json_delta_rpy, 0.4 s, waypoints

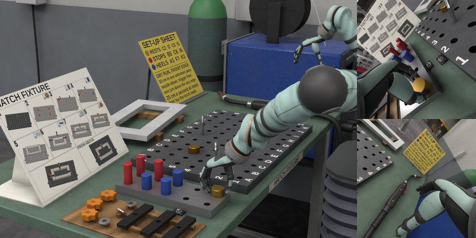R 407 -437 189, 0 0 -100, 100 -8 0, 81, tips 13 -10 103, 18 89 104, 3 90 105. L 375 382 16, 0 0 -100, -100 -8 0, 29, tips 13 -18 104, 17 -60 105, 4 -59 105. Base. Camera -166 1516 623, 48 -82 -32, -86 -50 0

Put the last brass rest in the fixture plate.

{"right": {"position": {"x": -0.3, "y": 0.0, "z": 0.2}, "rotation": {"roll": 0.1, "pitch": 0.1, "yaw": 0.1}, "thumb": {"thumb_x": -0.1, "thumb_y": 0.1, "thumb_z": 0.0}}, "left": {"position": {"x": -0.7, "y": -0.3, "z": 14.4}, "rotation": {"roll": -0.2, "pitch": 0.0, "yaw": -0.6}, "grip": 0.18, "thumb": {"thumb_x": 2.0, "thumb_y": -19.2, "thumb_z": -4.9}, "index": {"index_x": 0.1, "index_y": 12.8, "index_z": -3.0}, "middle": {"middle_x": -0.3, "middle_y": 3.9, "middle_z": -1.5}}, "base": {"forward": -0.1, "left": -0.6, "turn_left": 0.0}}
